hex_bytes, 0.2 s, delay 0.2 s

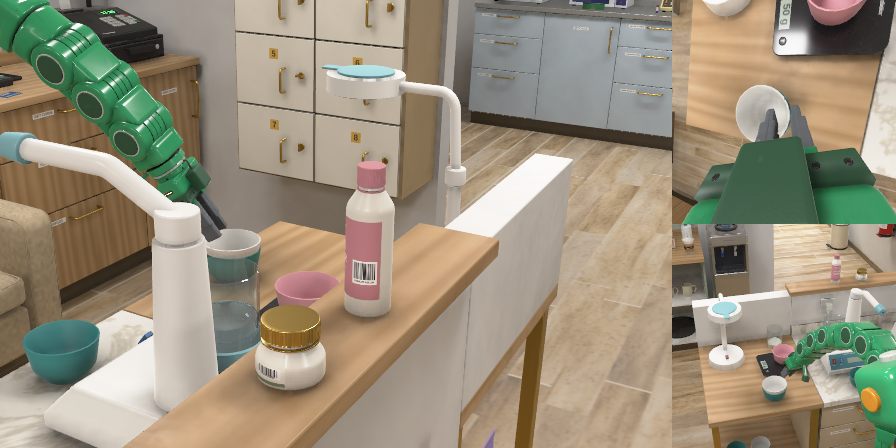R -206 542 1371, 53 85 6, -19 19 -96, 22. Camera 663, 1 36 93, 100 -1 0

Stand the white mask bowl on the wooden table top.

7F7814891800800800C4B
